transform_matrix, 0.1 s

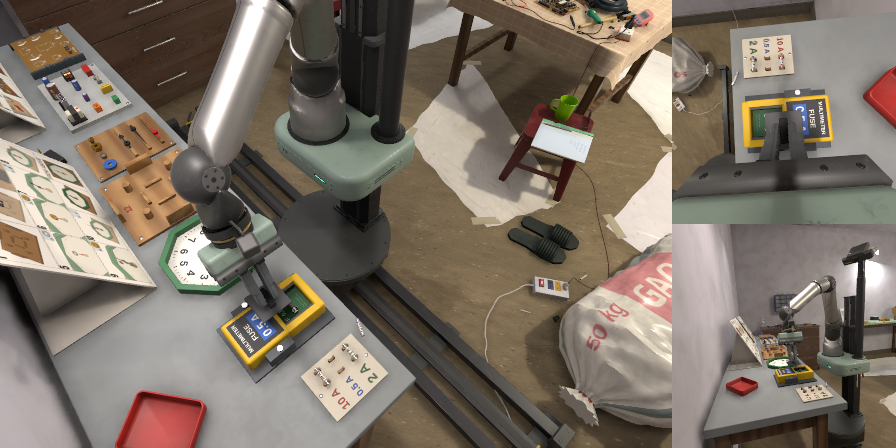R 473 368 86, 2 42 -91, 100 -3 0, 11. Camera 598 686 697, -40 -45 -80, -73 68 -2
matrix: 0.030 0.999 0.017 0.473 0.908 -0.034 0.418 0.368 0.418 0.003 -0.908 0.086; gripper: 0.011

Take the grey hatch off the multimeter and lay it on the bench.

matrix: 0.030 0.999 0.018 0.518 0.907 -0.035 0.419 0.347 0.419 0.003 -0.908 0.087; gripper: 0.000
